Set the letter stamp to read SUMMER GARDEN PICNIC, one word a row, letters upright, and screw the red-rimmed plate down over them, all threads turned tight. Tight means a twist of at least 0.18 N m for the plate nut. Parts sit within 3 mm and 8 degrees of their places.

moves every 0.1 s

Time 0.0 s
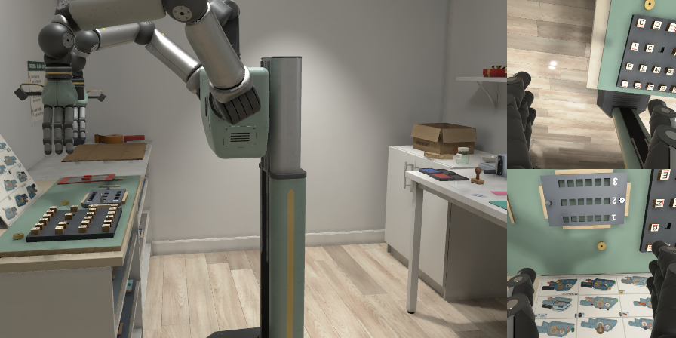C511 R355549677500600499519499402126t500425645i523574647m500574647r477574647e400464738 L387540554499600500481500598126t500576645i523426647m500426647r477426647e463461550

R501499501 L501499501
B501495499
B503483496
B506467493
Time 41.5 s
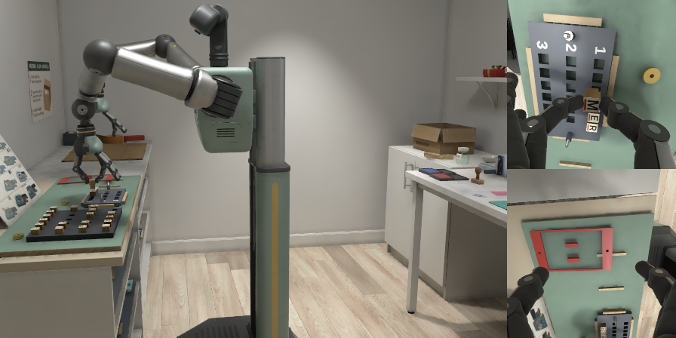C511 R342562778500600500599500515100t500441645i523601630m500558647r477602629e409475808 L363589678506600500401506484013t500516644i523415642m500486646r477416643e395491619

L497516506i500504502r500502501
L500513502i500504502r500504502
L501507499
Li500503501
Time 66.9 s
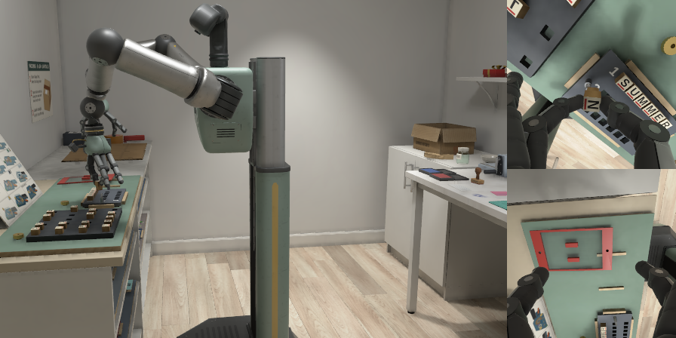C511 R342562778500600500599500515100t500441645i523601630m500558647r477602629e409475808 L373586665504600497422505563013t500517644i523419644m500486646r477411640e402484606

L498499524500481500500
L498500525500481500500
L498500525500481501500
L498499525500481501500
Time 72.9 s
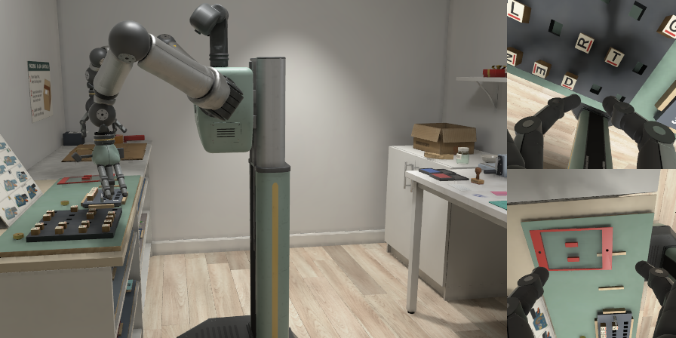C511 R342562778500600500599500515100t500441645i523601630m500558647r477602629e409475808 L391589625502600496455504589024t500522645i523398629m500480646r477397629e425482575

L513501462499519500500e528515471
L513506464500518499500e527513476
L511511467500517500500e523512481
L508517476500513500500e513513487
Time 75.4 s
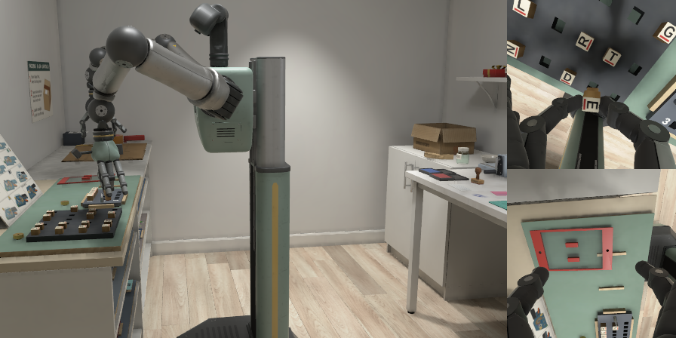C511 R342562778500600500599500515100t500441645i523601630m500558647r477602629e409474808 L389586630503600496443505582013t500516644i523410639m500485646r477411639e424485575

L490500536500481501500i500505503r500507504
L490500536500481500500i500506503r500507504
L489500535500481500500i500506503r500507504
L489499535500481501500i500505503r500506503e478500528
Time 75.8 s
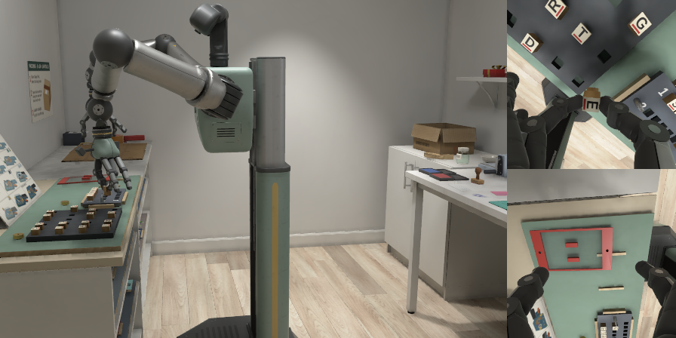C511 R342562778500600500599500515100t500441645i523601630m500558647r477602629e409474808 L384586646504600496422506562013t500516644i523416642m500485646r477419644e412486587

L490499535501481501500i500505502e481500528
L491500535501481501500
L490500535500481501500
L489499535500481500500i500502501r500501500
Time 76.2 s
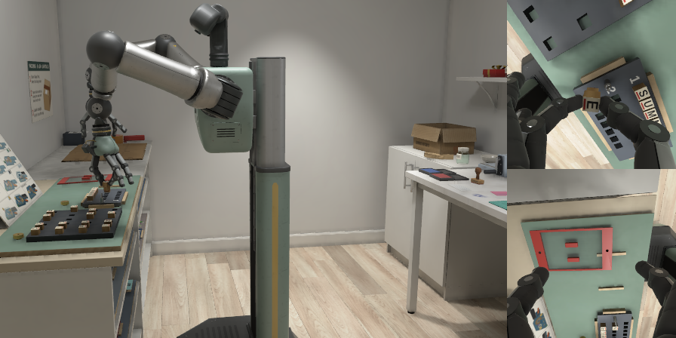C511 R342562778500600500599500515100t500441645i523601630m500558647r477602629e409475808 L380586662505600498407505537013t500516644i523421644m500485646r477421645e404486599

L490499536500481500500
L490500535500481501500
L490500535501481501500e490497534
L490500535501481501500e492495535
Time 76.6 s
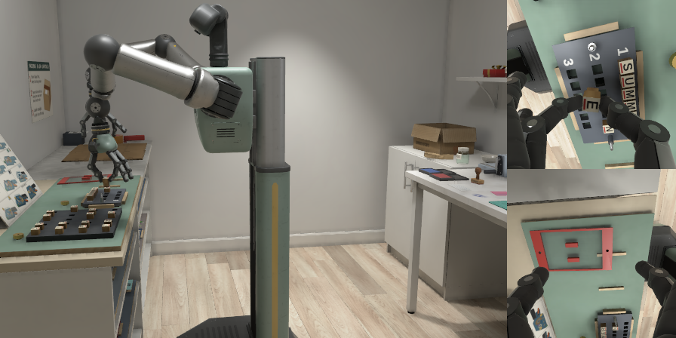C511 R342562778500600500599500515100t500441645i523601630m500558647r477602629e409475808 L375586678505600499401505509013t500516644i523422645m500485646r477422645e398487613

L490501534500482501500e491502533
L491505533500482500500e490510531
L493511526500486500500
L495516518501491501500
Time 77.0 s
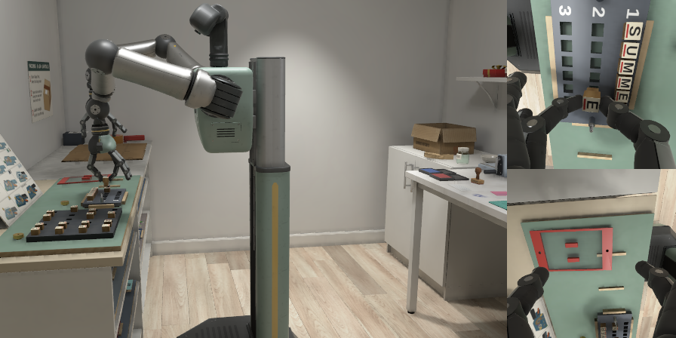C511 R342562778500600500599500515100t500441645i523601630m500558647r477602629e409475808 L371590691505600500401505486013t500516644i523422645m500485646r477422645e395490626

L498517509501496501500
L500514502
L501507499
L501501499
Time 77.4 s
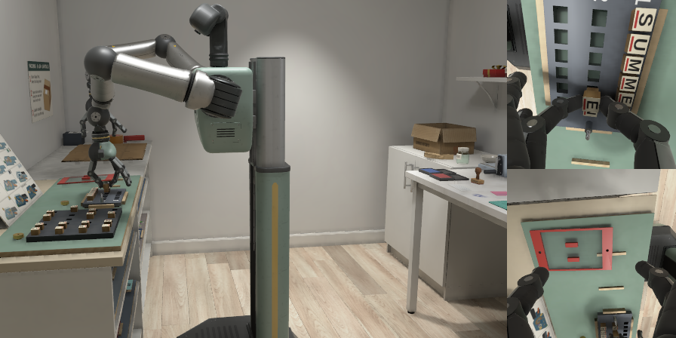C511 R342562778500600500599500515100t500441645i523601630m500558647r477602629e409474808 L370595693505600501401505484013t500516644i523422645m500485646r477422645e393494629

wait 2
L501500500
L501501500502500499500
L501502499502500498500
L501502499
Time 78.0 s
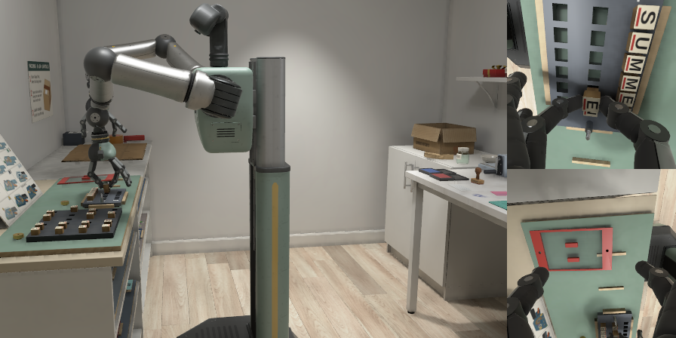C511 R342562778500600500599500515100t500441645i523601630m500558647r477602629e409475808 L370596693506600503402507484013t500516644i523422645m500485646r477422645e393495628

L501502499
L501502499
L501503499
L501504499
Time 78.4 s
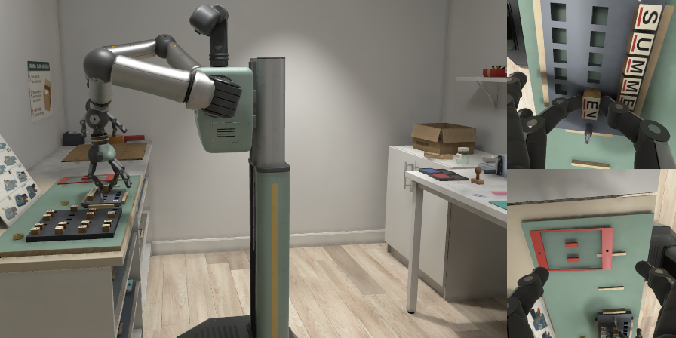C511 R342562778500600500599500515100t500441645i523601630m500558647r477602629e409475808 L370597693507600503402507484013t500516644i523422645m500485646r477422645e392496628

L501505499
L501505500
L502504500
L502503499
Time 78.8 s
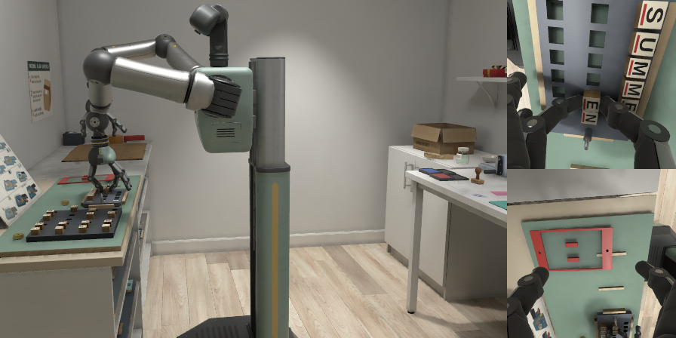C511 R342562778500600500599500515100t500441645i523601630m500558647r477602629e409475808 L370599693507600503402507484013t500516644i523422645m500485646r477422645e392498628

hold
L501500499
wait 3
L501499499t500493498m500512496
Lt500501500m500501500
